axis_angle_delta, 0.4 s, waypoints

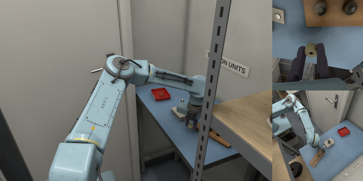R 568 312 42, -1 0 -100, 49 -87 -1, 23. Camera 126 -249 609, 28 83 -49, 94 -35 -5

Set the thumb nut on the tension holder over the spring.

position: 1.0 3.8 5.3; rotation: 0.00 0.00 1.00 22.1; gripper: 0.0
